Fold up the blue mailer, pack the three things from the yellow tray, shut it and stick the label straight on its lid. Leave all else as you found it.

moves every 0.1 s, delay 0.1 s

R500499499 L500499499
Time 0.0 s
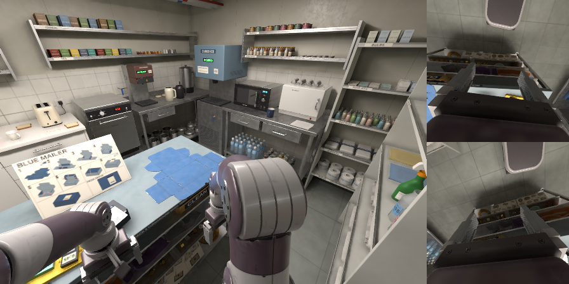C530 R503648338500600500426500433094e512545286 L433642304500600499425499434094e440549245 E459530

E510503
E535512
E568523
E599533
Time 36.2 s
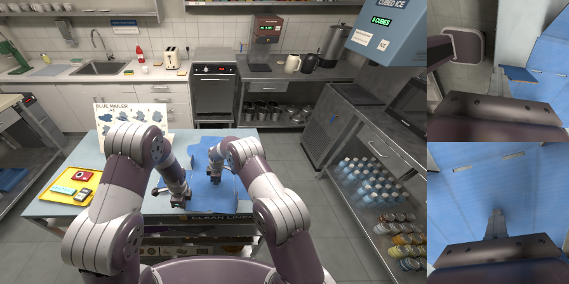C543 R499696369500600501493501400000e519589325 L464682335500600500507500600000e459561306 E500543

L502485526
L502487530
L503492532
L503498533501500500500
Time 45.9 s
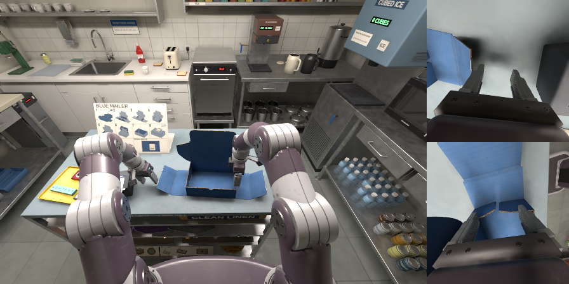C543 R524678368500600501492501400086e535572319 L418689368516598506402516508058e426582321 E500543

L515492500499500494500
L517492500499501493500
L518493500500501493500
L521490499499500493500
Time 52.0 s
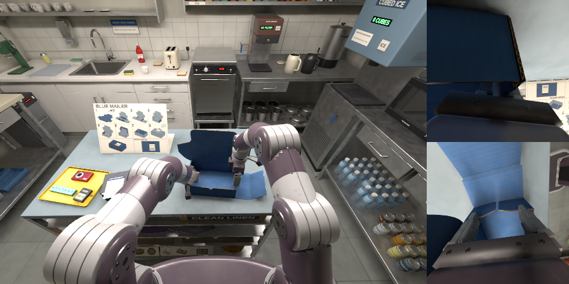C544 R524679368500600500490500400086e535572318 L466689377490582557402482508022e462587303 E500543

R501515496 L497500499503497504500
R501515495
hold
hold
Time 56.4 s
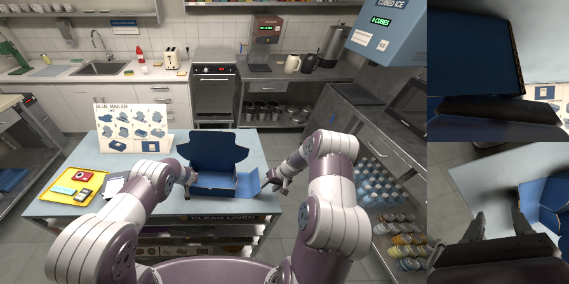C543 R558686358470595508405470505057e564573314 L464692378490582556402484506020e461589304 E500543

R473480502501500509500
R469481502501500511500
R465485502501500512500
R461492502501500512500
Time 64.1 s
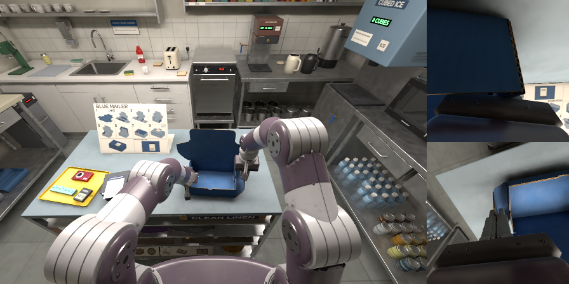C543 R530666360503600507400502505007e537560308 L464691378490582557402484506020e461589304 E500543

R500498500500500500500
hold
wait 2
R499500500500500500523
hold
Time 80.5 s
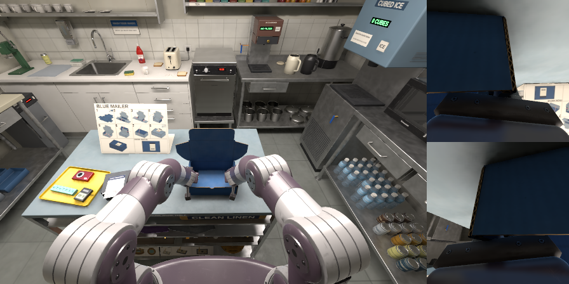C543 R525692376512583554401512504022e531587308 L465691378491581557401485506018e462589304 E500543

hold
hold
hold
hold
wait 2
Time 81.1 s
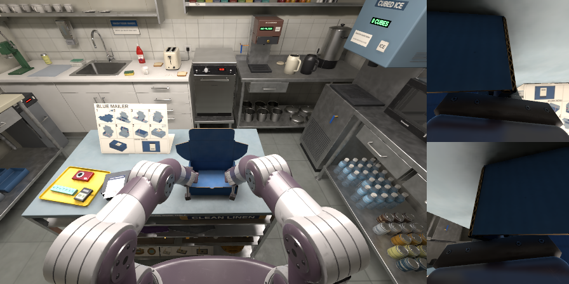C543 R525692377512583554401512504022e531587308 L465691378491581557401485506018e462589304 E500543

hold
hold
hold
hold
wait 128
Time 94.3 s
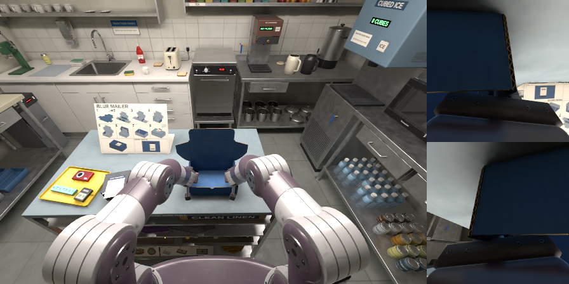C543 R525693377512583554401512503022e531587308 L465691378491581558401484506018e462589304 E500543

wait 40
R508507502503502497514 L495504501501499508533
R508498501 L496499501
R504483497 L499484496
R498467492 L504468491
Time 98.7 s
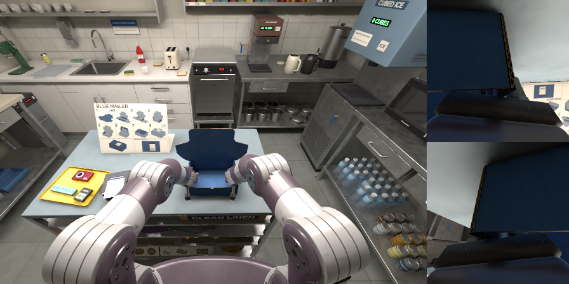C544 R526691375515583554401514505036e530584305 L464690377487581557402481506051e463586302 E500543

R493455487 L506457487
R494457486501499499500 L502458485501499501500
R502472490497494493500 L478470485500493499500
R511489494493488487500 L451484485500486497500
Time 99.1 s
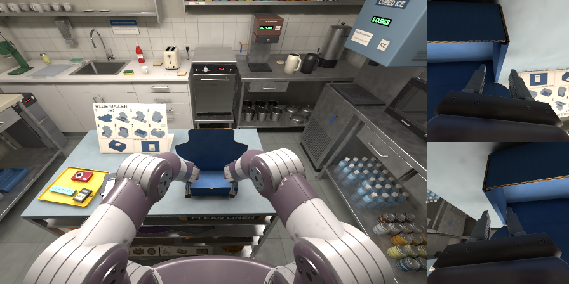C543 R523674371515581556401516503036e530571299 L465673372485580559402479504051e461573295 E500543

R515496496491485485500 L438490485500483497500
R516497495490485485500 L437491483499482497500
R516496494490484486500 L437491481499482496500
R516496493489484488500e502495503 L438492480500482496500e478490494
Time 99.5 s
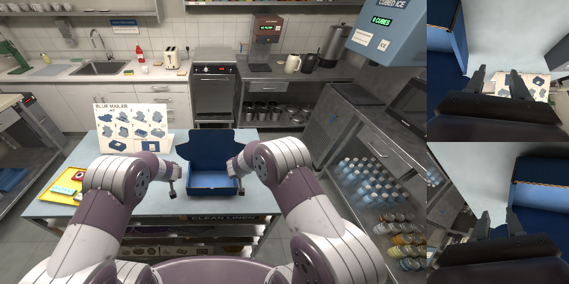C544 R530672369521584549409536478036e531566302 L439669365476581553403484480051e451568289 E500543

R516496493489485489500e504499499 L437495480500482496500e478492498
R516496494489485490500 L437498481500482497500
R517496495488484491500 L436499481500481497500
R516497494488483492500 L436499482500481496500
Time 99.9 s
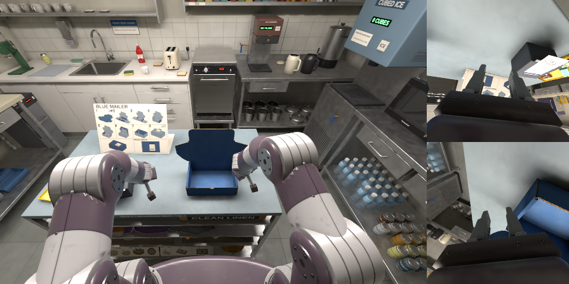C544 R537671367524588541424543452036e534563303 L412668357468583546411490456051e441566288 E500543

R516497494489483494500 L437499481499482496500
R517496493489483495500 L437498480500482497500
R517496493489483496500 L437498480500481497500
R516496493490483497500 L438498480500481497500
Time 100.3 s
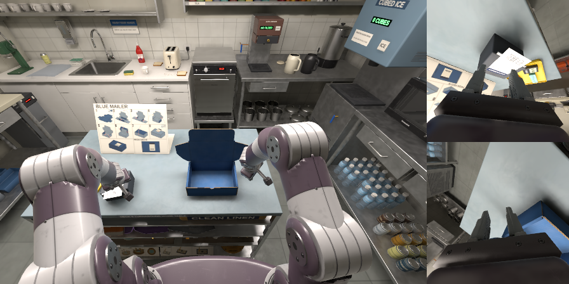C544 R544669365522592532443539428036e539559305 L386668349463585536425495434051e428563291 E500543

R516497494491483499500 L439499481500482497500
R516497494491483500500 L440498482500483497500
R517496494492482501500 L439498481499483496500
R517496494493482502500 L438498480500482496500
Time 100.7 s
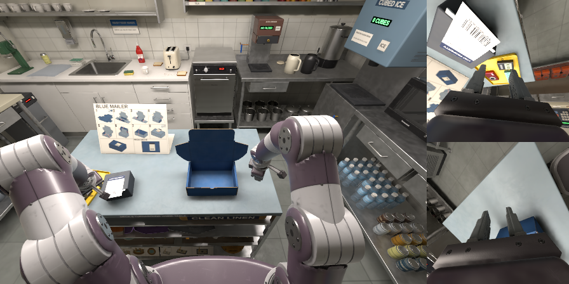C544 R551668363516596525464529411036e545556306 L360668341460588526444499417051e411562295 E500543

R517496493495481502500 L438498480500482497500
R517496493496481503500 L438497481500482497500
R518495493497481504500 L439497481500482496500
R517495494498482504500 L442497482500483497500
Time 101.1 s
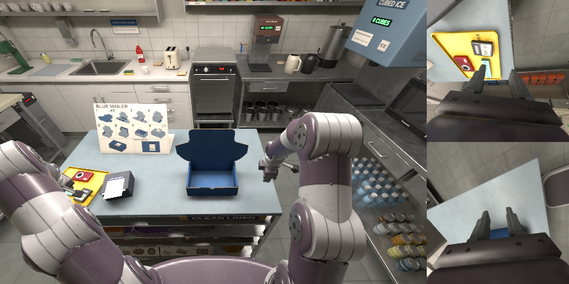C544 R558666361506598521489521403036e552555304 L334668333461591514468501405051e398571293 E500543

R511497497500488503500 L462498487500489499500
L485498494
hold
hold
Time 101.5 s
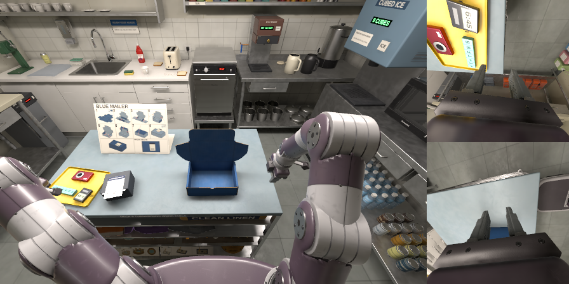C544 R562665360500598521502521402036e555555304 L321668329462592509481502402051e393577293 E500543

hold
hold
R501499498
R502499497 L500498499
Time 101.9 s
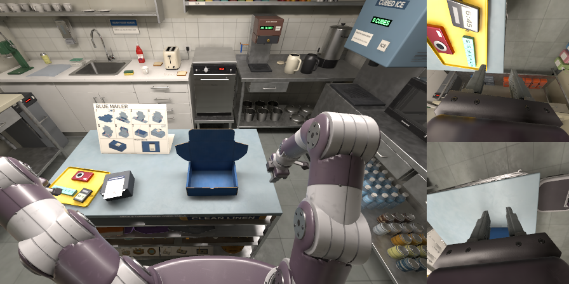C544 R562665360500598521502521402036e555555304 L321668329461592509481502402051e393577293 E500543

hold
hold
hold
B503500500
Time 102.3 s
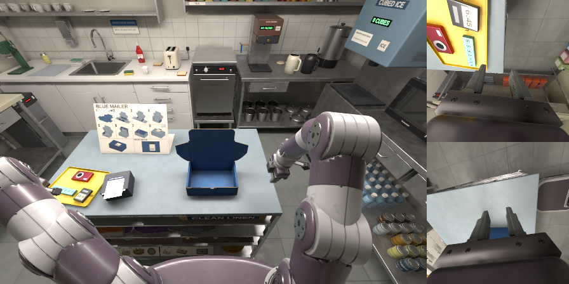C544 R562665359500598521502521402036e555554303 L320667329461592509481502402051e393577293 E500543

B515500500
B530500499
B541500499
B545500499
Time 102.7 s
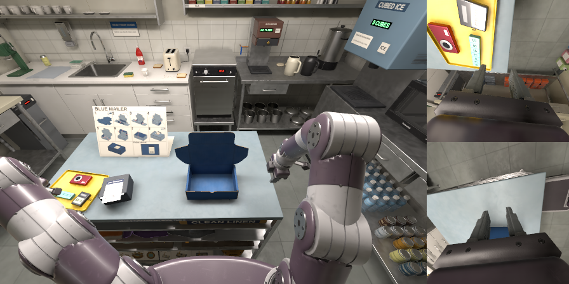C543 R562664361500598521502521402036e555555306 L320667331461592510481502402051e393577295 E500543

R501502503499500500500 L501500503 B539500499
B527500499
B511500500
hold
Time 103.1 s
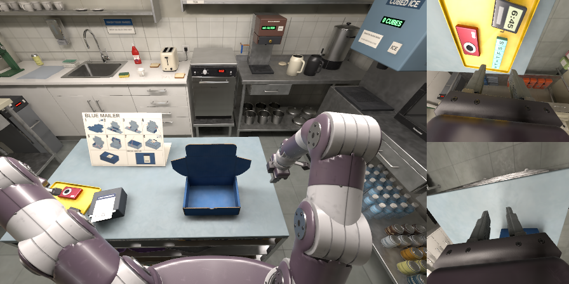C544 R562665357500598520502520402036e555554300 L320668327461592509481501402051e393576289 E500543

hold
hold
L501501505500500500500
hold
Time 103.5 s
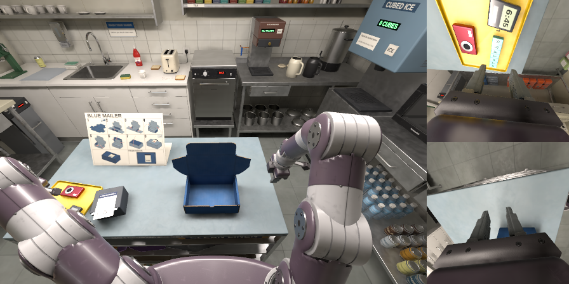C543 R562665360500598520502520402036e555555304 L320667330461592510481502402051e393577293 E500543

hold
hold
hold
R501499499
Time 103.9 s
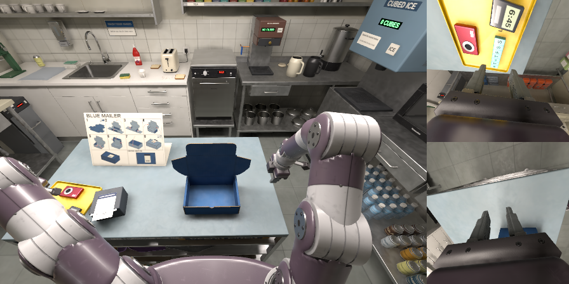C544 R562665359500598520502520402036e555554304 L320667329461592510481502402051e393576293 E500543

R501500500 L499503501
L494518503499501498500
L488532505498501497500
L485539506498501497500
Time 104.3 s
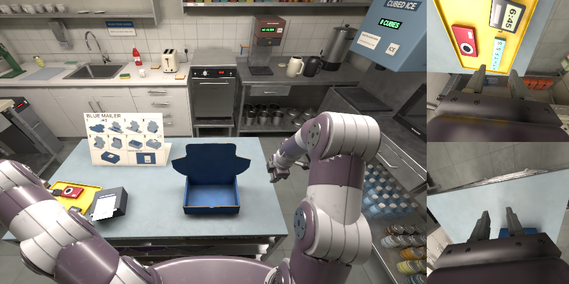C544 R562665359500598520502520402036e555555303 L317675331464593508480501402051e389585294 E500543

L485539505499501497500
L486537504499501498500
L489532503
L493521502
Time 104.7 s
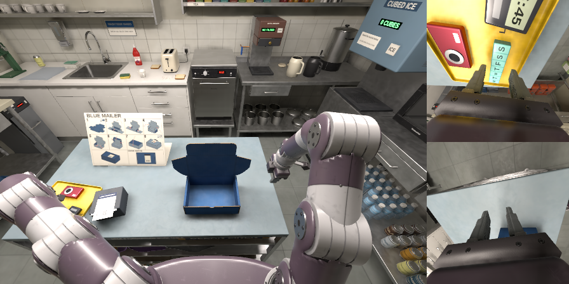C544 R562665359500598520502520402036e555554303 L311691333467594507479500402051e384605297 E500543

L497510500
L499502499
hold
L501499500
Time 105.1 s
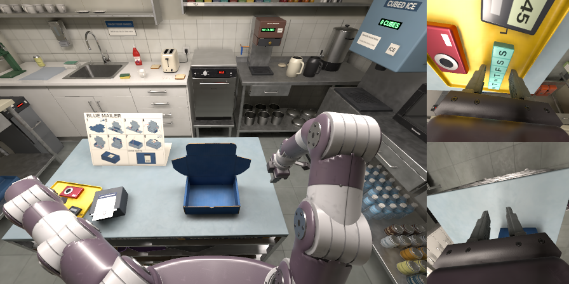C544 R562665359500598520502520402036e555554303 L310694333467594507479500402051e383609297 E500543

hold
hold
L501498499
hold
L502498499
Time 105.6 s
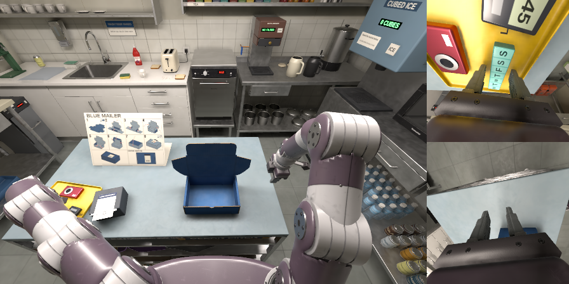C544 R562665359500598520502520402036e555554303 L310694333467594507479500402051e383609297 E500543

hold
hold
L501498499500500500497
hold
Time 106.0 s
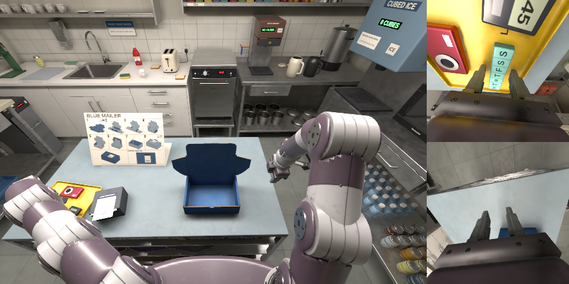C544 R562665359500598520502520402036e555554303 L310694333467594507479500402048e383608297 E500543

L501499499500500500497
hold
L501498499500500500497
hold
